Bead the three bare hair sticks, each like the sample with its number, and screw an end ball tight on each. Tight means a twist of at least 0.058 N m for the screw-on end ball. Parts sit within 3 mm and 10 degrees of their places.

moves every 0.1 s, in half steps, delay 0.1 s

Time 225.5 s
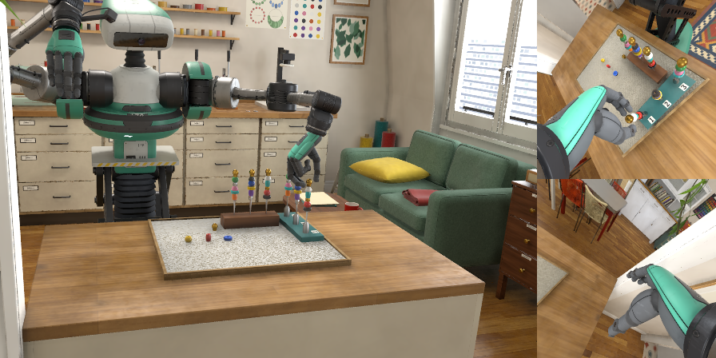C514 R390534572500600501528501404096t515488623i521606624m504606625r487607622l472604602e316529632 L533594624534594506592466517024t515473624i523434625m506434625r490460562l479461558e514546703

L500500500498386499500r500500502
L502502501499386498500r500500502
L502500501500386500500e502496508
L504500501498384501500
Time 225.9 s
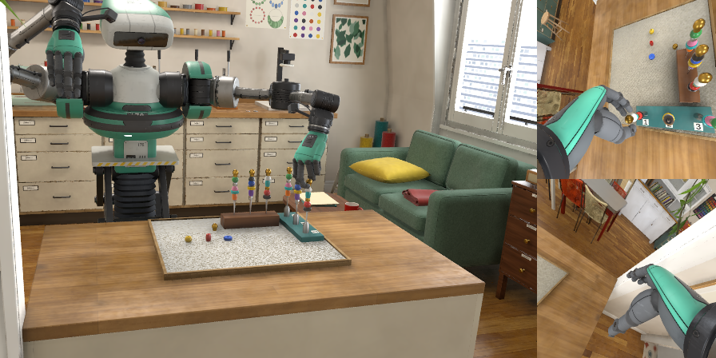C514 R390534572500600501528501404096t515488623i521606624m504606625r487607622l472604602e316528632 L533594624520594529552465578024t515473625i523434625m506434625r490460565l478461560e517545710

L505498503498384499500
L503500503499386498500
L502502506500386500500
L504502505498384501500e496492476
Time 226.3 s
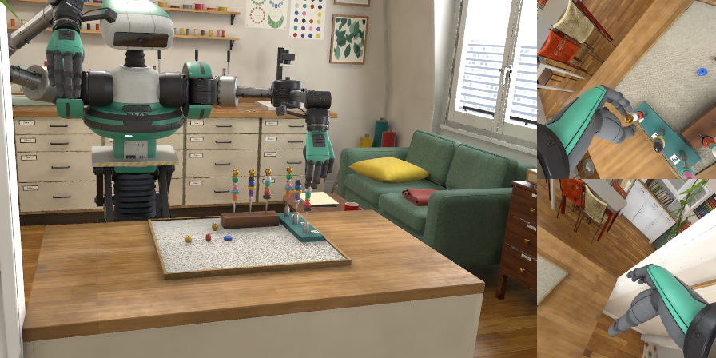C514 R390534572500600501528501404096t515488623i521606624m504606625r487607622l472604602e316528632 L534593623493594534481466592024t515473625i523434625m506434625r490460566l478461560e518545716

L504502507498384501500
L502500508500386500500
L500500508500386500500
L500500506500384500500e487496445
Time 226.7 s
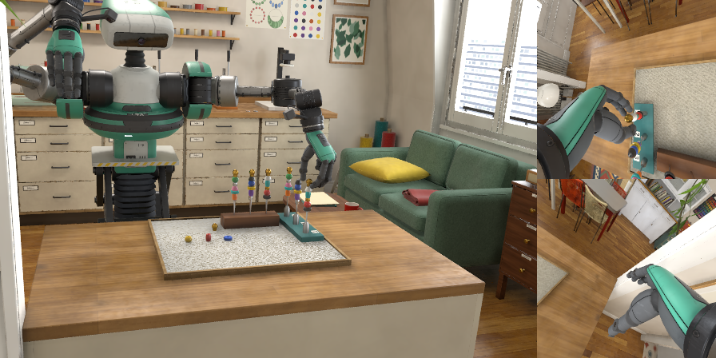C514 R390534572500600501528501404096t515488623i521606624m504606625r487607622l472604602e316529632 L534594624471594518420466550024t515473625i523434625m506434625r490460566l478461560e518543717

L498502509500384500500
L498500509502386499500
L496502509502386499500e479498433
L494502508501388502500t500497500i500502500m500502500e478494434
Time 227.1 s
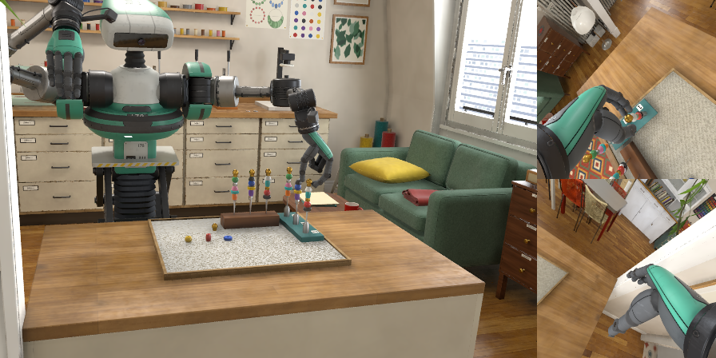C514 R390534572500600501528501404096t515488623i521606624m504606625r487607622l472604602e316529632 L534593624467594491409466478024t515473625i523434625m506434625r490460566l478461560e517543712

L494500508500408500500t500495500i500504500m500504500
L496502507500436500500t500495500
L498502507500468500500t500495500i500504500m500504500
L499502504501492502500t500495500i500504500m500504500
